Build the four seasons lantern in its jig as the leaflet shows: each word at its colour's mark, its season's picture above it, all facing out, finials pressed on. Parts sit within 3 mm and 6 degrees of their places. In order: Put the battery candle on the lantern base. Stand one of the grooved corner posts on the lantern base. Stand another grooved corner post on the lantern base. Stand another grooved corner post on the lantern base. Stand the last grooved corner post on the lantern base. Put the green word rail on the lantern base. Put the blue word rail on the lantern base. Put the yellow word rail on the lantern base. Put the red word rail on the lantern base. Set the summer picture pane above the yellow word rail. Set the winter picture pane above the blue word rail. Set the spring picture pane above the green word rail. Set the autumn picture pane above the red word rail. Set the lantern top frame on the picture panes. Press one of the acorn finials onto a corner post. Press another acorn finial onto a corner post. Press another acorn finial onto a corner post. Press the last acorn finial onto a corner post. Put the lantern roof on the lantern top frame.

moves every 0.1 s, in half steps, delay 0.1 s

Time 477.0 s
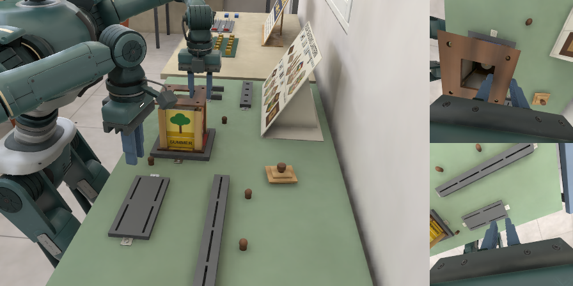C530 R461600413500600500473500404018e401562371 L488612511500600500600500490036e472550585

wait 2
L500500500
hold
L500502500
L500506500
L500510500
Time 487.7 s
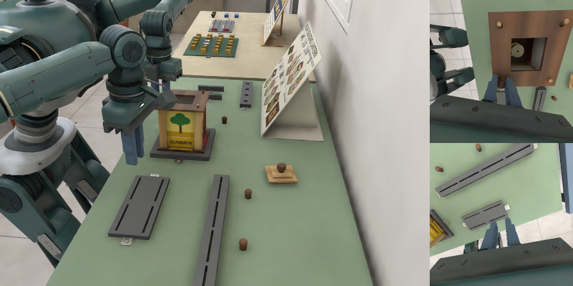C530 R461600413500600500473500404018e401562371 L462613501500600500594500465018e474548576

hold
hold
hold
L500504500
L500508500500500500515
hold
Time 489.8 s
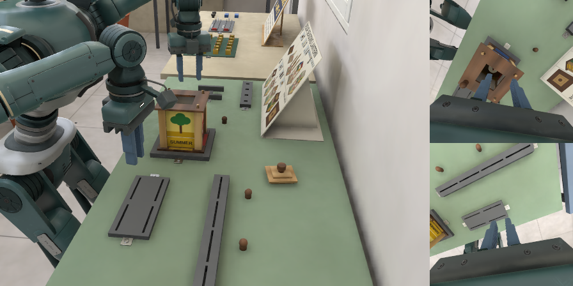C530 R461600413500600500473500404018e401562371 L482604523500600500594501535041e465545597

L572538575502428500500
L569548571502430500500
L561566563501438498500
L550580553500450498500
L536588538500464500500e504532507
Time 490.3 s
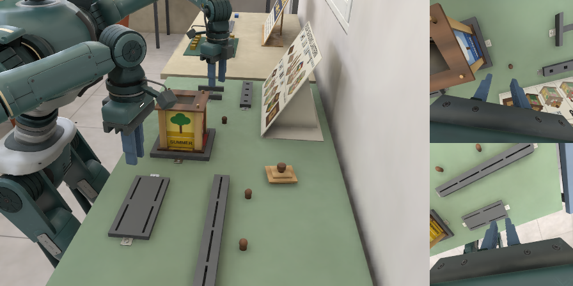C530 R461600413500600500473500404018e401562370 L501616542500600500553500585041e461552606

L522584523502478500500
L511568512501488498500
L505548505500496498500
L500530502
L500516500500500500500
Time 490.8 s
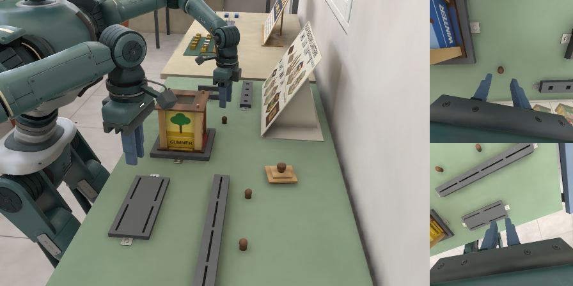C530 R461600413500600500473500404018e401562370 L507635549500600500535500594041e463560607

L500508498
hold
L500502500
hold
hold
hold
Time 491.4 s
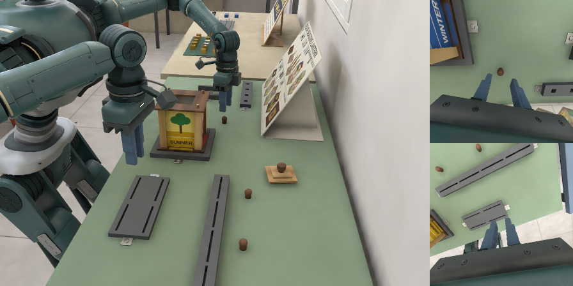C530 R461600413500600500473500404018e401562371 L507638549500600500534500594041e463561607

hold
L498510499
L497522497
L497540497
L500550498
L500544498
L500530500500500500460
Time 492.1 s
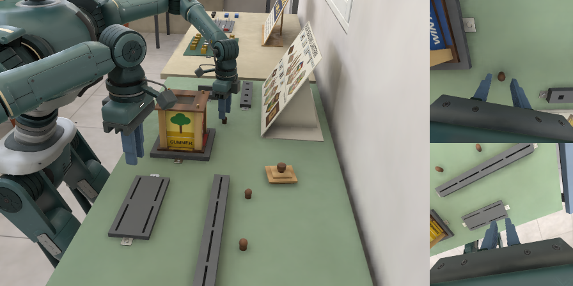C530 R461600413500600500473500404018e401562371 L507646548500600500535500594041e465565606

L500514500
hold
hold
hold
hold
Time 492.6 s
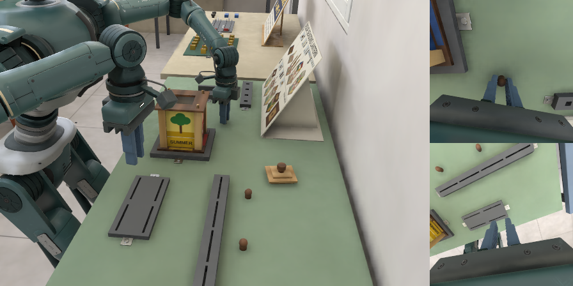C530 R461600413500600500473500404018e401562371 L507650548500600500535500594018e465567605

L500498500
L500488500
L500474500
L500448500
L500424500e488462509
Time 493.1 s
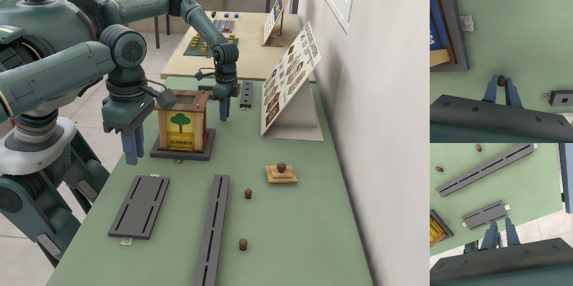C530 R461600413500600500473500404018e401562371 L507646548500600500535500594017e465565605

L500402498500498500500e485452508
L496392493500496500500e485452506
L485392479500488502500e489454499
L471402464500478502500e495454489
L457420443500466500500
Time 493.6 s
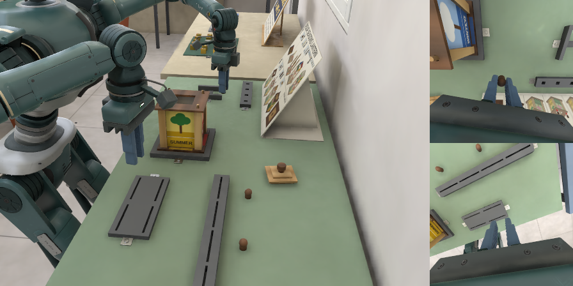C530 R461600413500600500473500404018e401562371 L504619545500600500528500596017e461554607

L447438427500456500500
L444452425500454502500
L448462430500456502500
L460482446500466500500
L472498464500476500500
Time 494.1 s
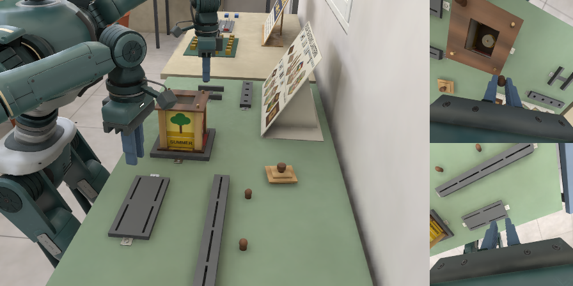C530 R461600413500600500473500404018e401562371 L491604527500600500491500600017e463543598

L485510483
L497514495498496500500
L500512500
L500506500e498496499
hold
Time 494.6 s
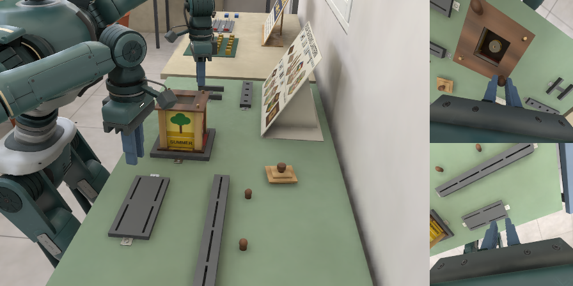C530 R461600413500600500473500404018e401562371 L488607523499600500483500599017e465542595

L500500500
hold
hold
L500502500
hold
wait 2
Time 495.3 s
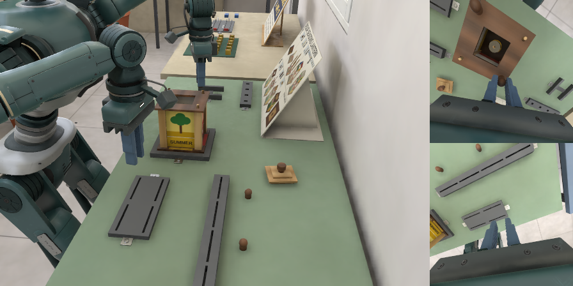C530 R461600413500600500473500404018e401562371 L488607523500600500483500599017e464542595

L506506501
L511512501
L509516502
L504516501
L500514500
L500510500
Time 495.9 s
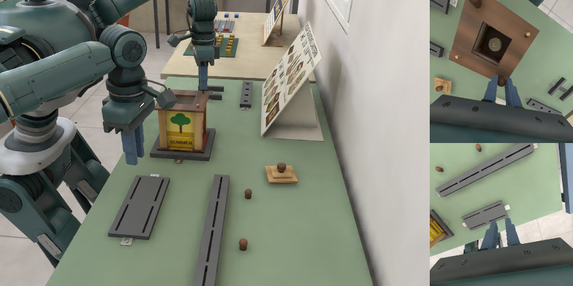C530 R461600413500600500473500404018e401562371 L490610524500600500483500599017e465543595

L500506500
hold
hold
hold
L500506500
L500514500
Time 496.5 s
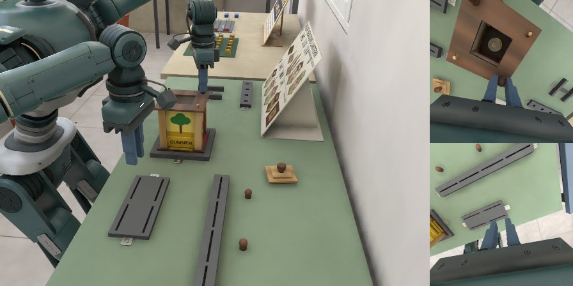C530 R461600413500600500473500404018e401562371 L490612524500600500483500599017e466544595

L500518500
L499524502
L499524502
hold
hold
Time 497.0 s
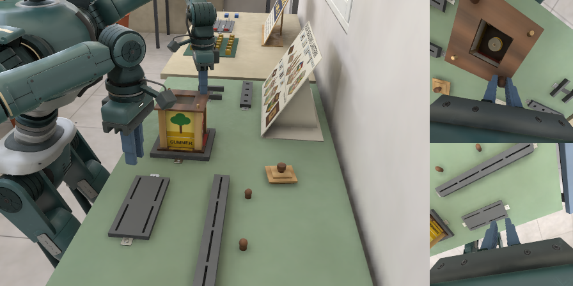C530 R461600413500600500473500404018e401562371 L490613524500600499483501599018e466545595

hold
L498510500
L498504500
L499500502
L499496502
hold
L500496500
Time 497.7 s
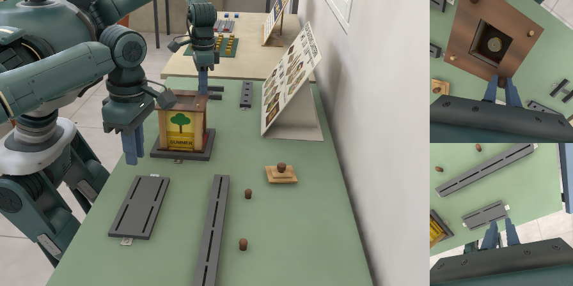C530 R461600413500600500473500404018e401562371 L489613524500600499483501599018e466545595

hold
hold
L500498500
hold
hold
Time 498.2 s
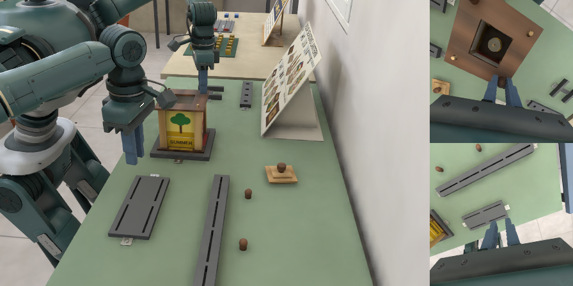C530 R461600413500600500473500404018e401562371 L489613524500600499483500599018e466545595

hold
R508504506500500500522 L500504500
R519510512e520486505 L500508500502500500515
R536518522500502500500e538476511
R554522534
R569530545500504500500 L500492500
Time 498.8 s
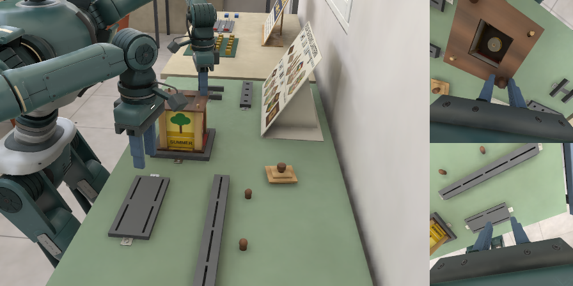C530 R466603416500600500472500404040e405559372 L489614524500600500483500599032e466545594

R580536550 L500478500
R585540553500504500500 L500458502
R585540553 L500444508
R585538553500504498500 L494450526
R588538555e582498558 L489462548
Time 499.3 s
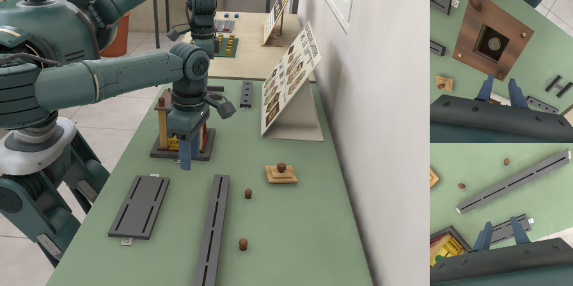C530 R488613430499600500469499405040e428554381 L489604525500600500483500599033e464542595

R588538555501502498500e579502563 L485478572
R585538553501504498500 L482488587
R585540553500504498500 L480494596
R580544550500504498500 L477496598e435526578
R563554540 L477496600e429530573
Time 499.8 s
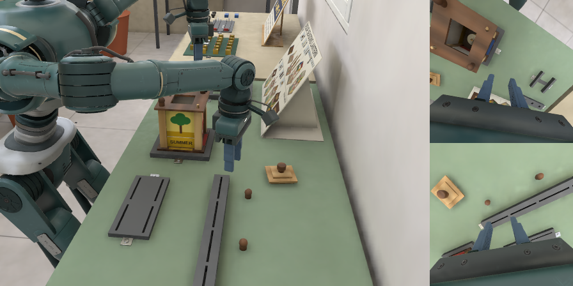C530 R511623445499600500466500406040e450557399 L485599547500600500483500599033e453544612

R544560526 L477494600e426536568
R526552512 L479494598
R512538505 L482494593500500500500
R502524501 L484498576
R500514500 L488502559
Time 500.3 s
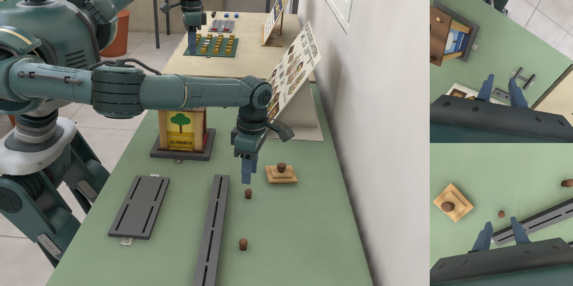C530 R519636450500600500465500406040e458565410 L479598573500600500483501598033e433555630

R500508498 L492510535
L498516517
L499512506
R502500500
hold
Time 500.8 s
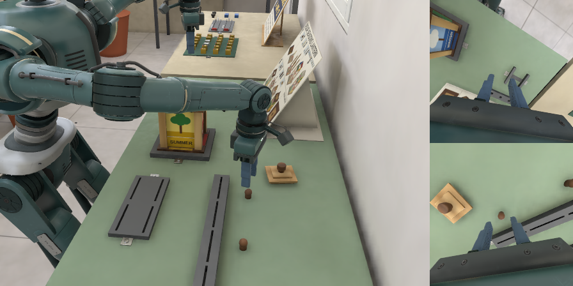C530 R519638450500600500465500406040e458566410 L478600580500600500483500598033e426561633

hold
hold
R500510500
R500522500
R500538500
R500548500
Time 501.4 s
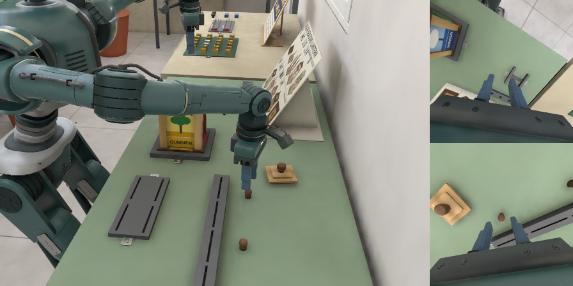C530 R520641450500600500465500406040e459567410 L478600580500600500483500598033e426560633

R498544500
R500530500
hold
R500504500
hold
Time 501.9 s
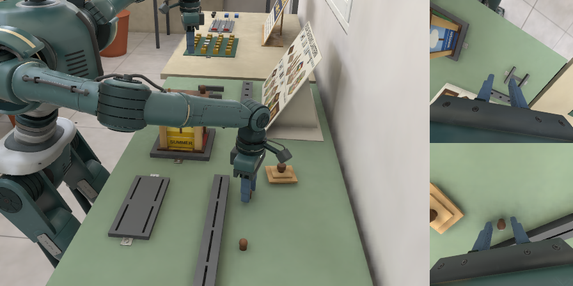C530 R520649450500600500465500406040e459572411 L478600580500600500483500598033e426560633

R500500500500500500460
hold
hold
hold
hold
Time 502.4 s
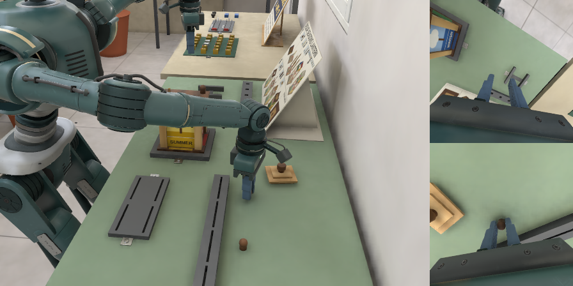C530 R520649450500600500465500406018e459572411 L478600580500600500483500598033e426560633

hold
R500494500
R498484500
R497464503
R496442507
R488424519
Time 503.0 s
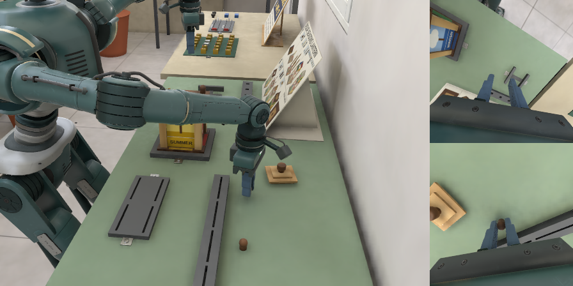C530 R519645450500600500465500406017e459570411 L478600580500600500483500598033e426560633

R478416536
R463420552e495446505
R455430567e499450515
R449442577
R446450581
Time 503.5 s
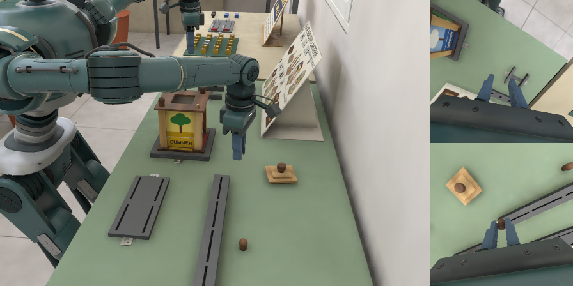C530 R512624461501600500465500406017e457557411 L478600580500600500483500598033e426560633

R444452584
R444452584500502502500
R444452584
R444454582
R449456577
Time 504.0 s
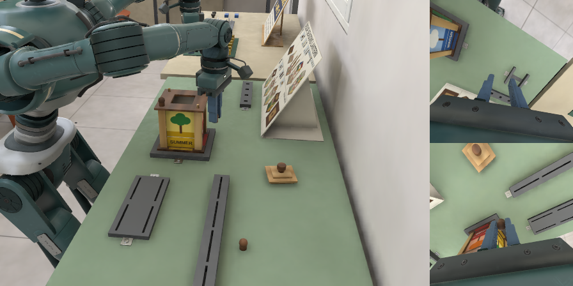C530 R497611483500600499465499406017e459548419 L478600580500600500483500598033e426560633

R455462567
R465476552
R478496536
R488510519
R496514507
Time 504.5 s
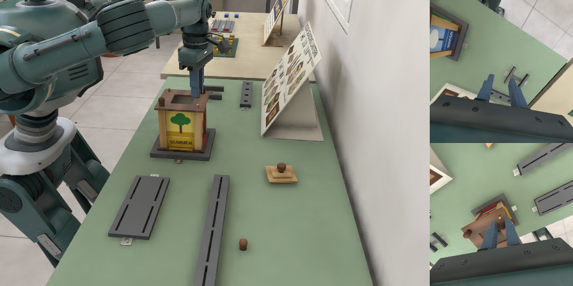C530 R486604499500600499465499406017e460543429 L478600580500600500483500598033e426560633

R498510500
R500506500
R500504500
hold
hold
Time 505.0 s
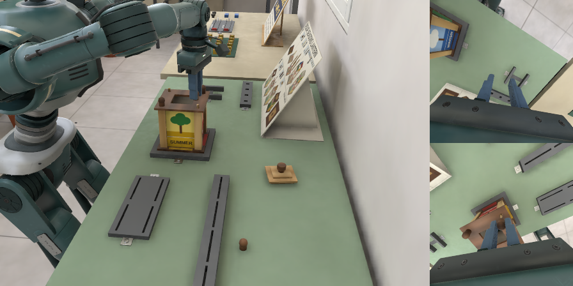C530 R485606500500600499465499406017e461544430 L478600580500600500483500598033e426560633

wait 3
R505508497
R509514494
R507516496
R504516499
R500514500
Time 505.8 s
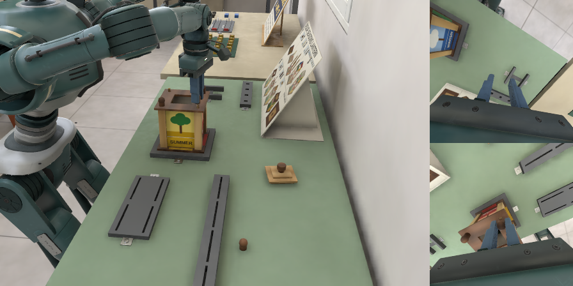C530 R486608499500600499465499406017e461545430 L478600580500600500483500598033e426560633

R500510500
hold
hold
hold
R500508500
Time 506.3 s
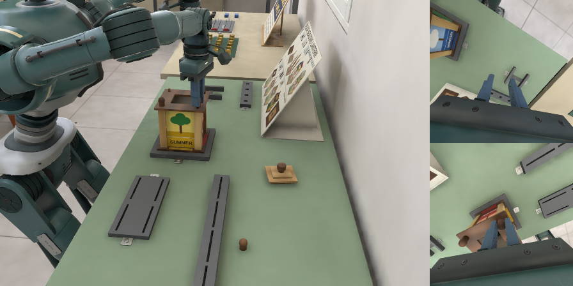C530 R487611499500600499465499406017e461546430 L478600580500600500483500598033e426560633

R500514500
R498518500
R498522500
R500522498
hold
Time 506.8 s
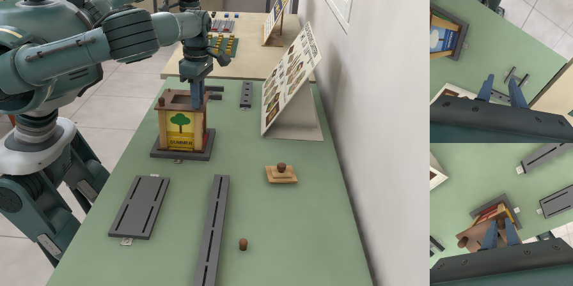C530 R487612500501600500465500407018e462547430 L477600580500600500483500598033e426560633

hold
hold
R500508498
R500504498
R500500498
R500496498
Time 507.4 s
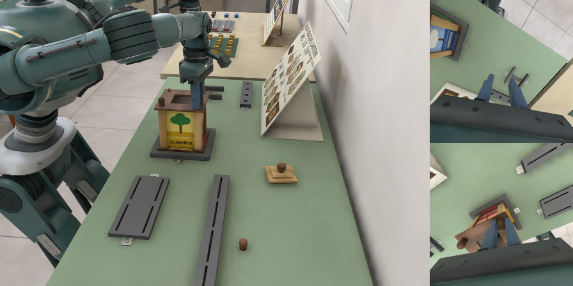C530 R487613500500600500465500406017e462547430 L478600580500600500483500598033e426561633

hold
R500496500498500500500
R500496500
hold
hold
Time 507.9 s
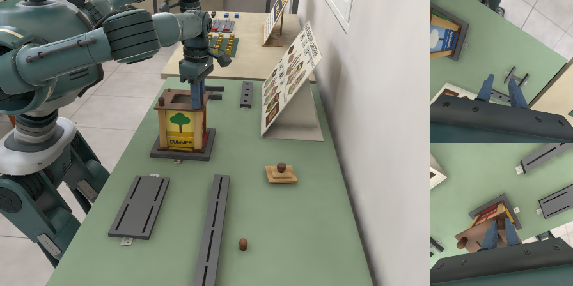C530 R486612499500600499465499406017e462547430 L478600580500600500483500598033e426560633

hold
hold
R500504500
R500508500500500500515
hold
hold
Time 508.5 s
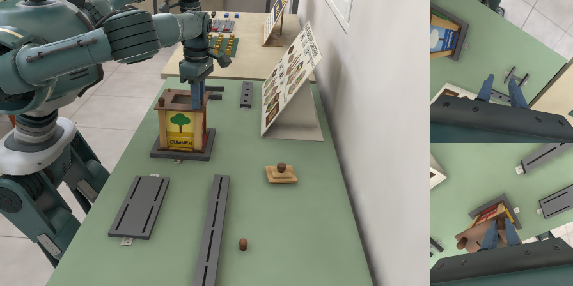C530 R487613500500600499465499406022e462547430 L478600580500600500483500598033e426560633

hold
R500498500
R500488500
R502476500
R503456495500496500500
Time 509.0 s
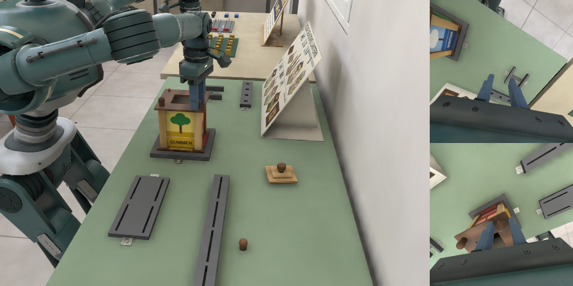C530 R486612499500600499465499406032e462547430 L478600580500600500483500598033e426560633

R504446484500492500508
R511460462500480500500
R518488438500466500500
R525508418500452500500e482514436
R527518403500444500500
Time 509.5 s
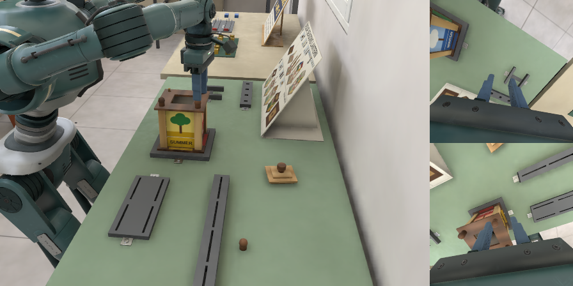C530 R489603492500600499479499402040e459544423 L478600580500600500483500598033e426560633

R530522396500440500500
R531524393498440500500
R531522393498440500500
R531522393500438498500
R531522393500438498500
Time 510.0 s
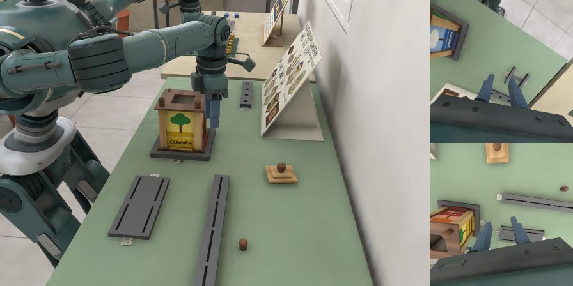C530 R497608464500600500532500405040e452552405 L478600580500600500483500598033e426561633

R531522393498438500500
R532522395498438500500
R531522393500438500500e473516467
R531522393500440500500
R532524395498440499500
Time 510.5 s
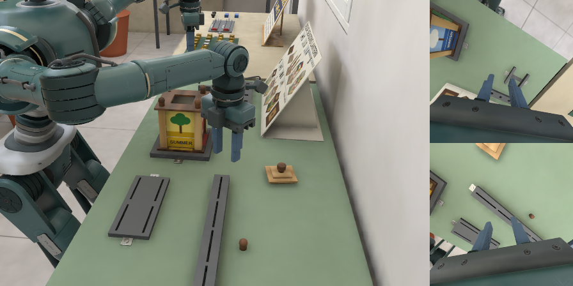C530 R506614436500600500578500438040e444559393 L478600580500600500483500598033e426560633

R531534400498440499500 L500502500
R526546407498444500500
R521562427498458500500
R514572449500470500500
R508566473500482500500
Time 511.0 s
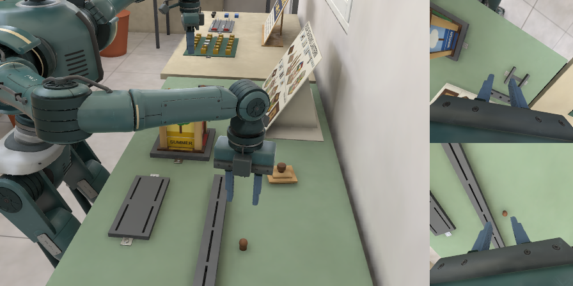C530 R513625411500600500598500482040e442565389 L478600580500600500483500598033e426560633

R503548489
R501528498
R500516500
R500508500
R500506500500498500500
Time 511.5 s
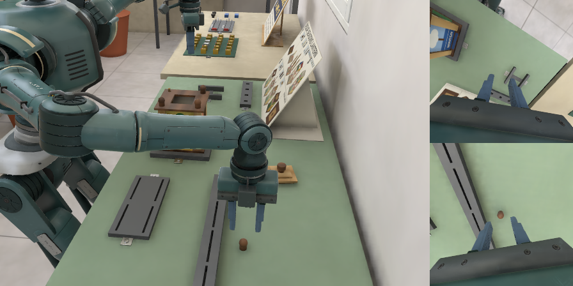C530 R515636407500600500599500490040e443571389 L478600580500600500483500598033e426560633

hold
hold
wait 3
R498510500
R499522502
R499540502500502500500
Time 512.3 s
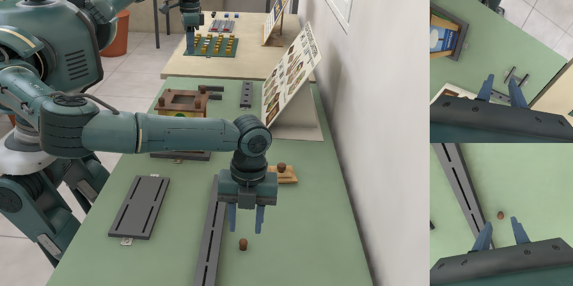C530 R515638407500600500600500491040e443571389 L478600580500600500483500598033e426560633

R499548502
R498542500
R498528500
R500514500
R500504500
